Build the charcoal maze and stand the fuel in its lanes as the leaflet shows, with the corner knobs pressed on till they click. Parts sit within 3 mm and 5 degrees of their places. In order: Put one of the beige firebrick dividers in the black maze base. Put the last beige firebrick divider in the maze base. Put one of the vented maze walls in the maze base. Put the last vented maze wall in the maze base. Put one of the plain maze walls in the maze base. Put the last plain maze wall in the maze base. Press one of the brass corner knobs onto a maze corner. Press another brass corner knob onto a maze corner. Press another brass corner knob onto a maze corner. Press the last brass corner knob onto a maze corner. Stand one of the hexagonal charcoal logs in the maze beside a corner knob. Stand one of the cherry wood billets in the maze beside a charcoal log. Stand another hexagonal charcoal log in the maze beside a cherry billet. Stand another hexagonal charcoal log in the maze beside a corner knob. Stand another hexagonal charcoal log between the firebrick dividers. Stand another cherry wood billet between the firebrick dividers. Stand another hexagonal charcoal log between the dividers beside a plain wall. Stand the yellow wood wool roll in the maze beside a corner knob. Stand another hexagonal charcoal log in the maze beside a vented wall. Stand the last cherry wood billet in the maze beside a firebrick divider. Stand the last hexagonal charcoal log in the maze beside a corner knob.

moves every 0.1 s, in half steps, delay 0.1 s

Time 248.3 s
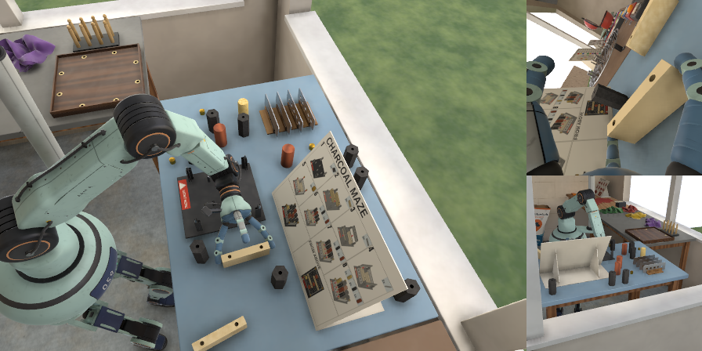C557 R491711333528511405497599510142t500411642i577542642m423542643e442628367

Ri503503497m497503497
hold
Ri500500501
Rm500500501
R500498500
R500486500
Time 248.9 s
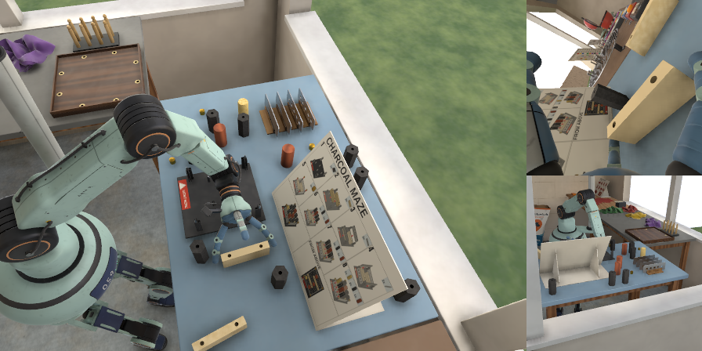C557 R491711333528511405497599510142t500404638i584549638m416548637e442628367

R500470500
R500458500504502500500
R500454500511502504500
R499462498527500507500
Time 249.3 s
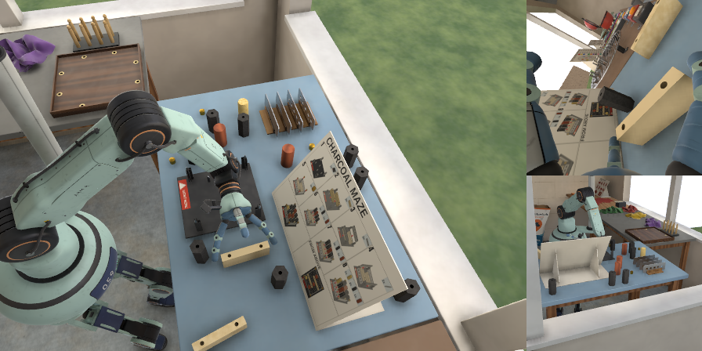C557 R491705333527512405497599512142t500404638i584548638m416548638e439624365

R499474498545500512500
R501482497553500515500
R501486497557500518500
R501488497558502517500
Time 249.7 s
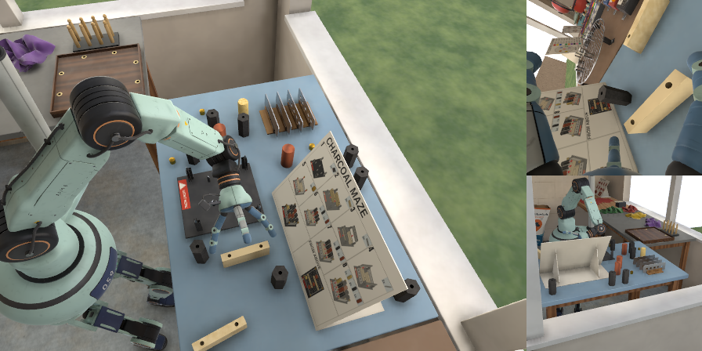C557 R491700333525540412489591539142t500404638i584548638m416548638e430608357

R500490496560502517500
R502490495560500517500
R502488495558500517500
R502488495558500517500
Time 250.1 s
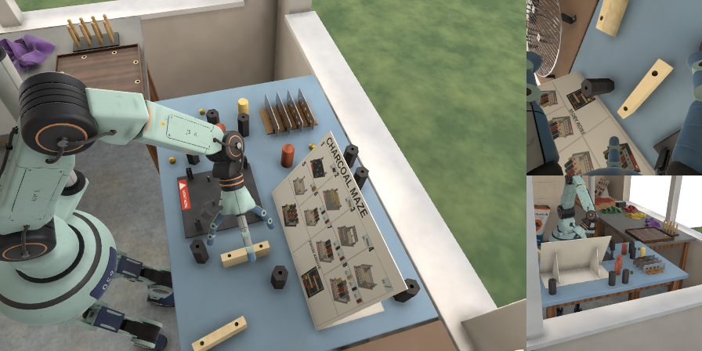C557 R491699333518577438479564574142t500404638i584548638m416548638e419596344

R503492497558500517500
R502492495558500517500
R502492495556500516500
R503494497545500512500
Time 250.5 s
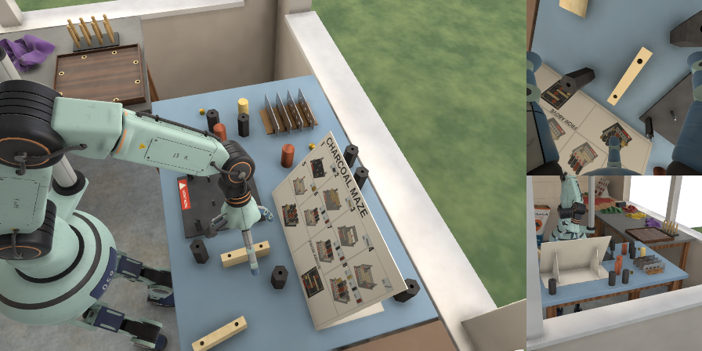C557 R491697333507597476473525593142t500404638i584548638m416548638e414592335

R501498497531500510500
R500500500516500506500
hold
hold
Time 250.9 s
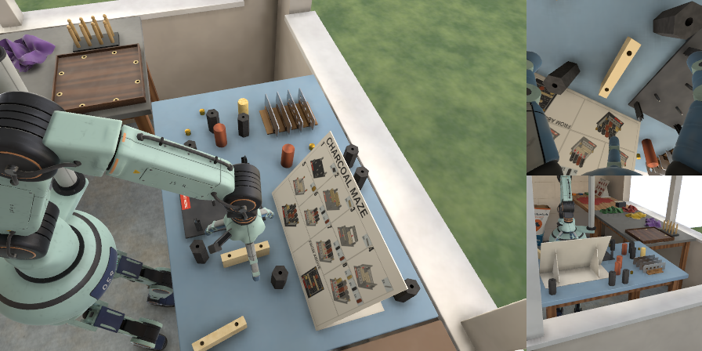C557 R492696333500600500472500596142t500404638i584548638m416548638e415593330

Ri499500500
Rt500502501i498499501m502499501
Rt500507504i494496504m506497504
Rt500511507i491494507m510494507
Rt500512507i490494507m510494507
hold
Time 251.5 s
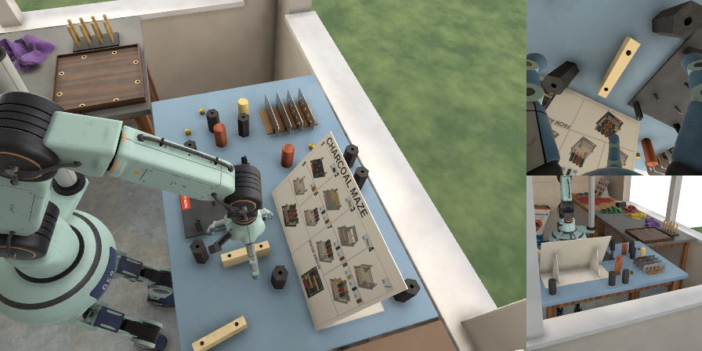C557 R492696333500600500472500596142t500410642i579545642m421545642e416593330

hold
Ri498499501m502499501
hold
Rt500505500i494497500m506497500
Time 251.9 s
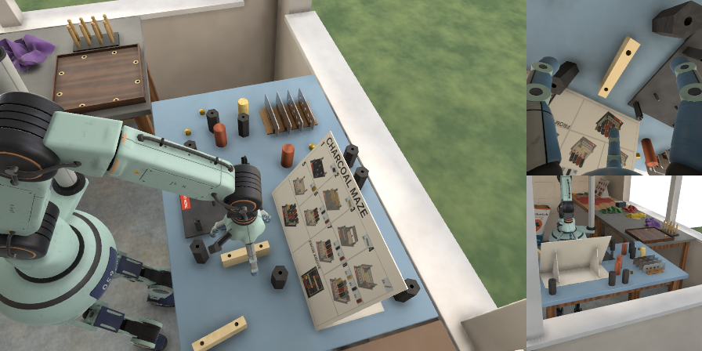C557 R492696333500600500472500596142t500418647i572541646m428541646e416593330

R498502501t500512500i489494500m511494500
R499506503t500511500i490494500m510494500
R500506504t500509500i490494500m510494500
R498506505t500506500i490494500m510494500
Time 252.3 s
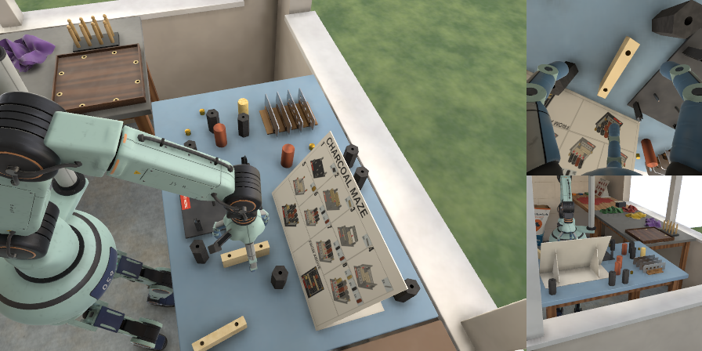C557 R492697333500600500472500596124t500430647i560535647m440535647e416593331

R497506503t500505500i490494500m510494500
R499506503502498499500t500505500i490494500m510494500
R500508504t500507500i490494500m510494500
R500510504t500508500i490494500m510494500
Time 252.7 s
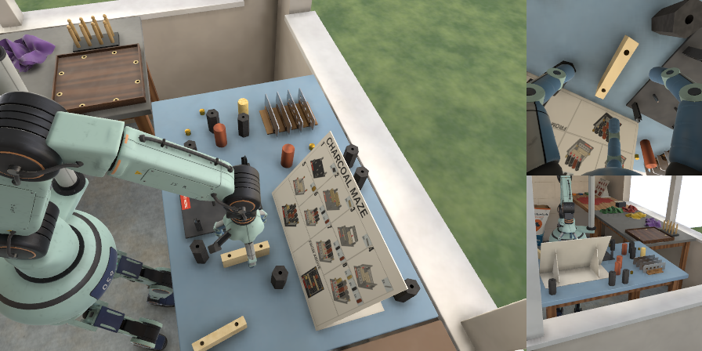C557 R491698334500600500471500596100t500437647i548528647m452528647e416593331

R499514503t500509500i490494500m510494500
R498516501t500509500i490494500m510494500
R499516503t500509500i489494500m510494500
R499516503t500508500i491495500m509495500
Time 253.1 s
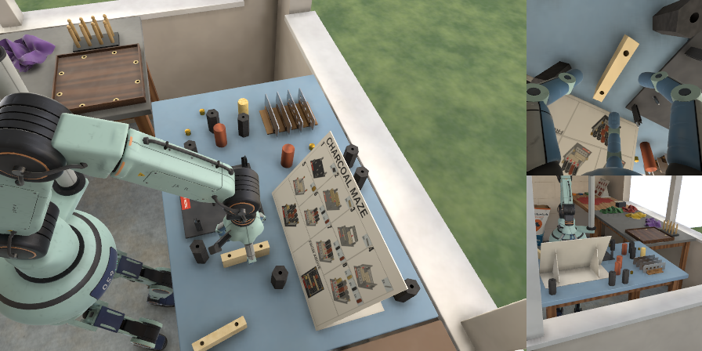C557 R491701335500600500471500596074t500449647i536521647m464521647e417594331

R499518503t500511500i495497500m505498500
R499518503t500512500i497498500m504498500
R499514503t500508500m501499500
R500510500t500503499i494497499m506496499
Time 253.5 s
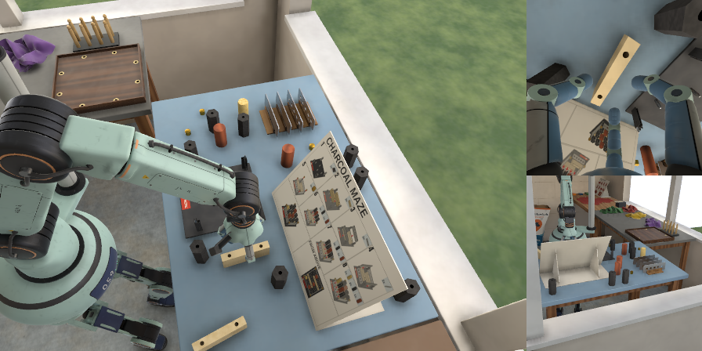C557 R491705335500600500471500596055t500462647i529517647m471517647e419595331

R500510500t500504500i499500500m501500500
R500510500t500505499i495497499m505497499
R500508500t500503500i502501500m498501500
R500508500
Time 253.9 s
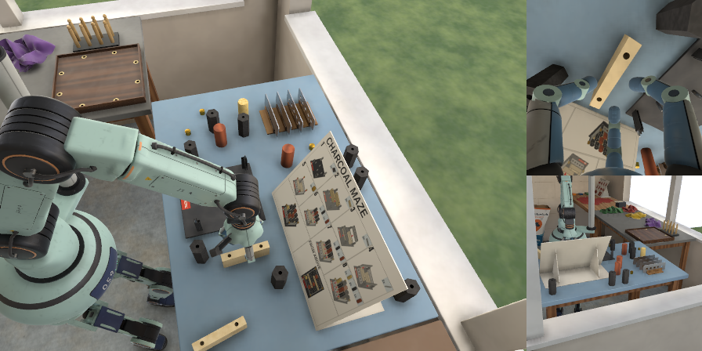C557 R491707335500600500471500596046t500467646i526515646m474515646e420596331

R500508500
R500508500
hold
hold
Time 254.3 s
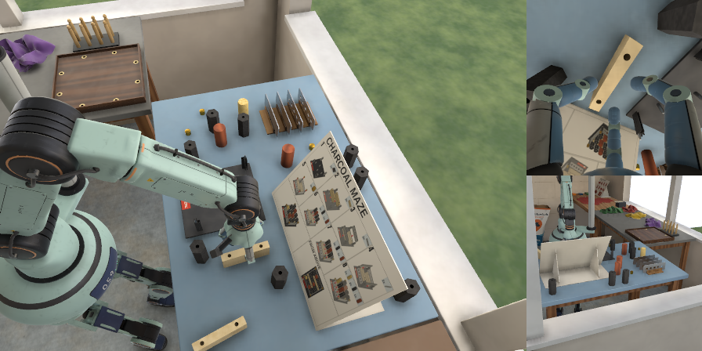C557 R491709335500600500471500596049t500467646i528516646m472516646e420596331

hold
R498512501500498500500
R498526501
R500538500
R500542500
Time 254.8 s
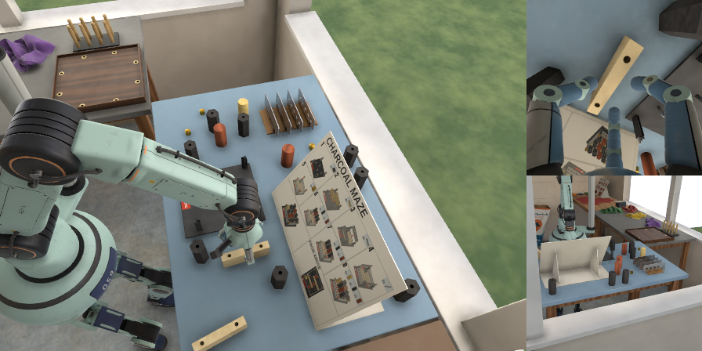C557 R491711335500600500470500595050t500467646i528516646m472516646e422597331

R500538500498500501500
R500530500t500506500i495497500m505497500
R500518500t500512500i490494500m510494500
Rt500512500i490494500m510494500
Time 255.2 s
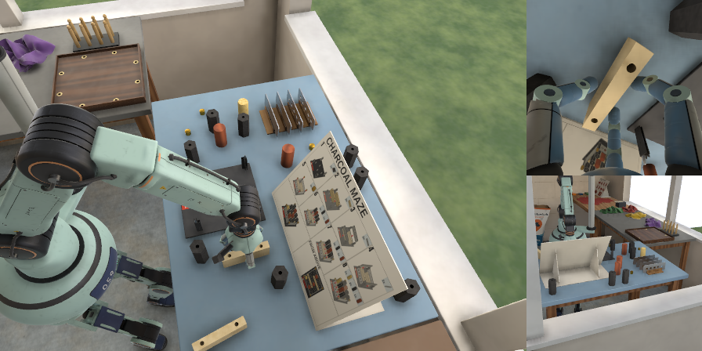C557 R491720335500600500470500595047t500468646i527516646m472516646e426600332

hold
Rt500503498i496498498m503498498
Rt500507496i492495495m508495495
Rt500511494i488492493m512492493
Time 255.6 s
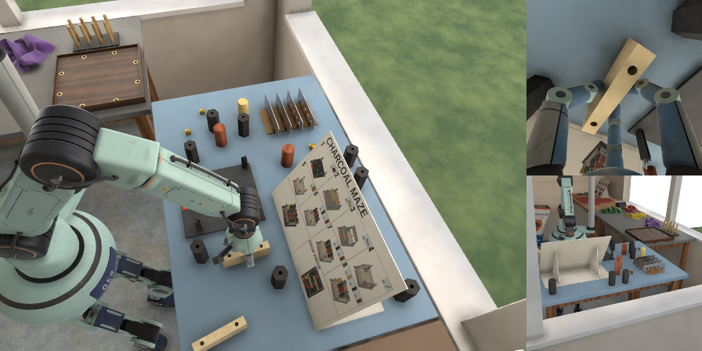C557 R491720335500600500470500595029t500477647i519511647m481511647e426601332

Ri490493495m510493495
R500496500t500512495i493492496m507493496
R501482502t500513495i495492497m505493497
R500464504499504498500i496492497m504492497
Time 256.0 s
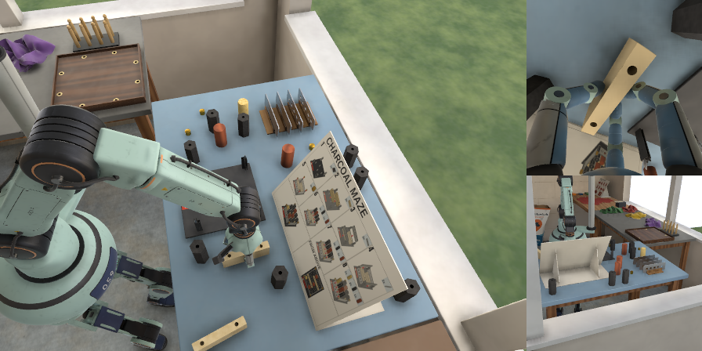C557 R491720335500600500470500595021t500478646i513510644m487510644e426601332

R497444517499518498500
R494436531500532500500i497491497m504491497
R495450546500548500500
R493472556500558500500
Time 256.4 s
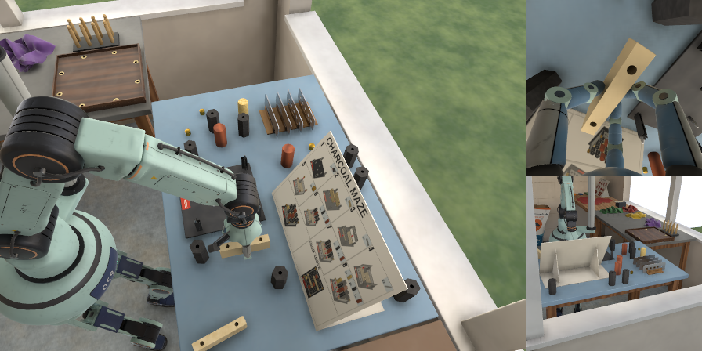C557 R490710339500600500482501598021t500478646i513510644m486510644e421596333

R492488559500562500500i497491497m503491497
R492492559502562499500
R492494559502562499500
R492494559502562499500t500513494i498491497m502491497
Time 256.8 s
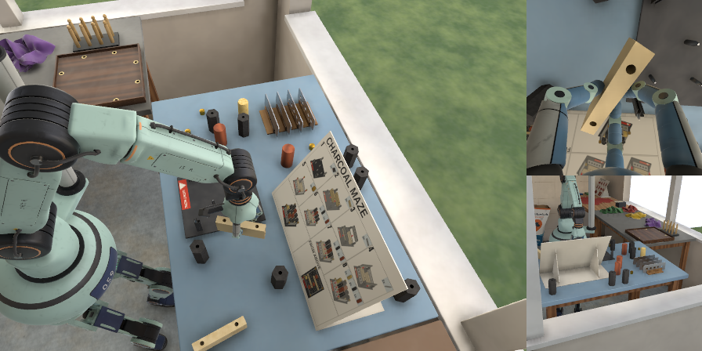C557 R488706351501600500527500596021t500477646i514509644m487509644e418595337

R492494559500562500500
R490492560501562502500i499491498m501491498
R490492560503562501500
R492494559502562499500
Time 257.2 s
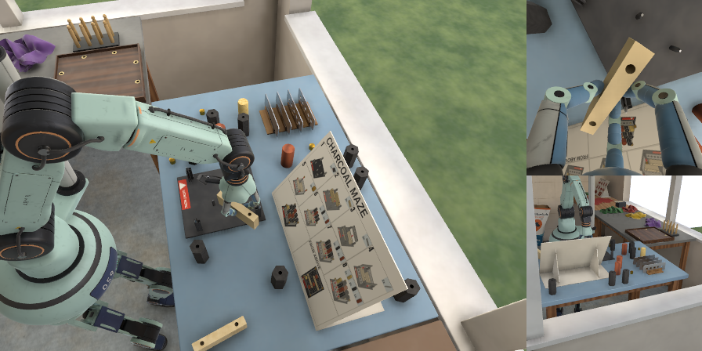C557 R486705364500600500567500574021t500477647i514509644m486509644e418595341

R492496559502562499500
R493498556500558500500
R493510538500542500500
R497520521502524499500
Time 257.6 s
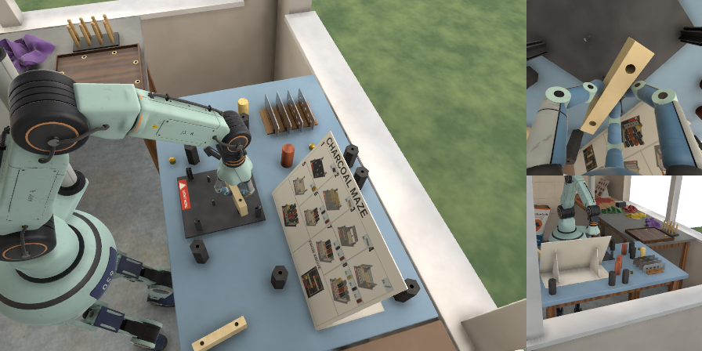C557 R485704377501600501593499537021t500477647i514508644m486509644e418596345

R497516508503512501500
Rt500515494i500491498m500491498
R500498500
hold
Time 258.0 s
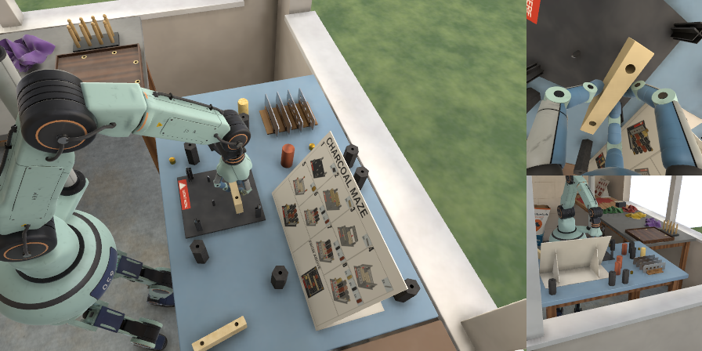C557 R484708380501600501597499525021t500477647i514508644m486508644e419597347

hold
R501502497501500502500
R503506497502500504500
R501516497502500504500
R499524498
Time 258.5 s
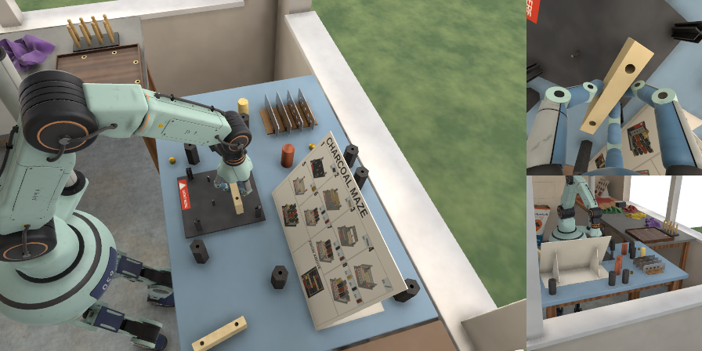C557 R484708380499600502597500526021t500476647i514508644m486508644e420598347

R499532498
R500534500
R500528500
R500520500t500513494i491495495m509495495
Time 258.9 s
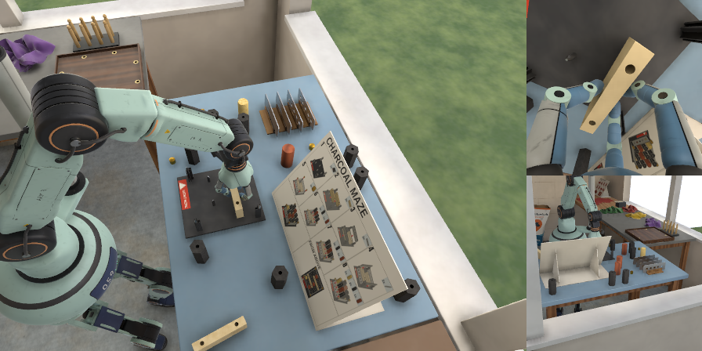C557 R484715380499600502597501526021t500476647i514508644m486508644e423600348

R499510498
hold
hold
hold
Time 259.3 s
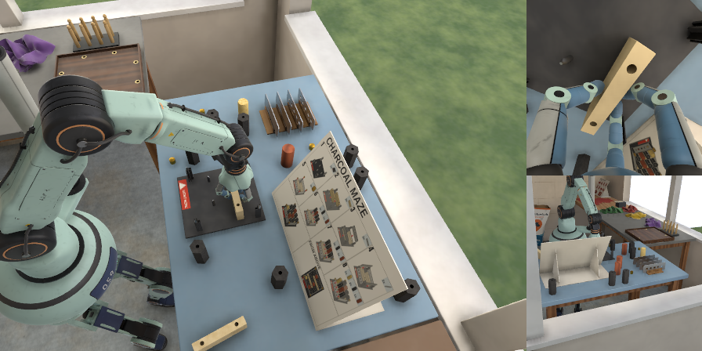C557 R484718380499600502597501525018t500477646i510510643m489510643e425601349

R500500500t500510496i497495497m503495497
Rt500503498i504499500m496499500
Rt500495500i512504503m488504503
Rt500493501i515505504m485505504
Rt500493500i515505503m486505503
Rt500496500i507503501m493503501
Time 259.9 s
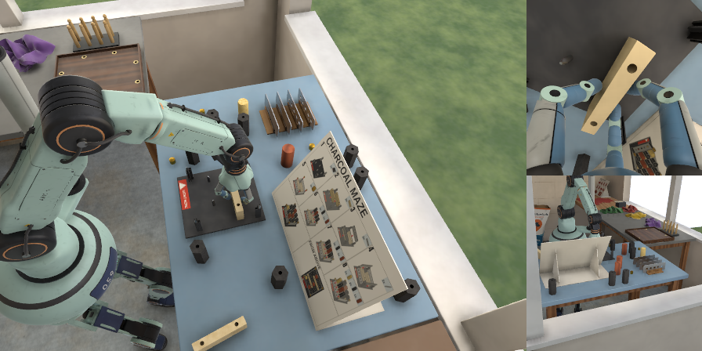C557 R484718380499600502597501526037t500472647i522513646m478513646e425601349

Rt500499500i502501500m498501500
hold
R500492500
R500476500
R502454499
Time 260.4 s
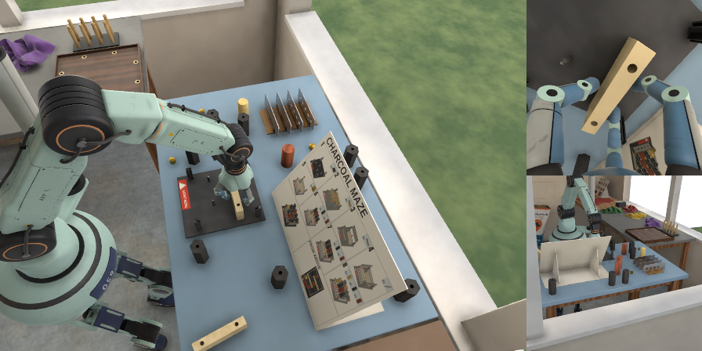C557 R484717380499600502597501526045t500470647i527515646m473515647e424601348

R500434496500502500500
R499436478498508501500t500497500i502501500m498501500
R497458451498520501500
R497480425498530501500
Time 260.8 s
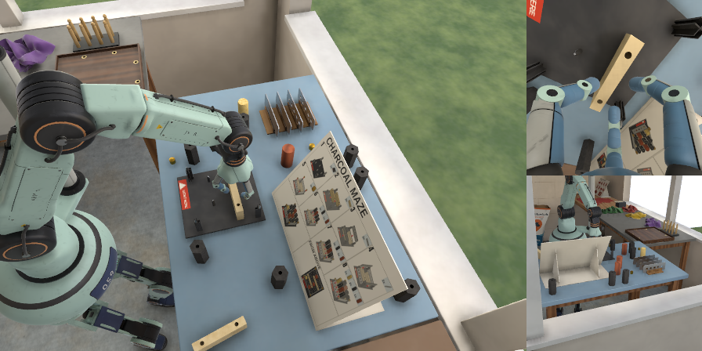C557 R484705378499600502597501523046t500469647i527515646m473515647e419596345

R495494406499536503500
R491500399498540501500
R492502396498542501500
R493502398498542501500
